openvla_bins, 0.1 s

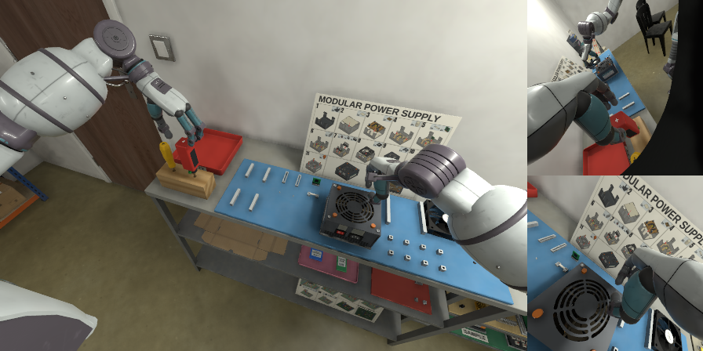R 322 50 691, -1 66 75, 16 -74 66, 9, tips 24 38 133, 26 79 135, 9 54 93. L -241 -113 658, 1 66 75, -94 -24 22, 58, tips 22 -18 153, 30 -97 154, 6 -97 154. Base. Head 14 48. Camera 1517, 0 -67 -75

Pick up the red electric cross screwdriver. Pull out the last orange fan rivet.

133 131 128 128 128 128 18 128 128 128 128 128 128 128 128 128 129 136 136 129 128 129 125 128 128 128 128 128 128 128 128 128 128 128 128 128 128
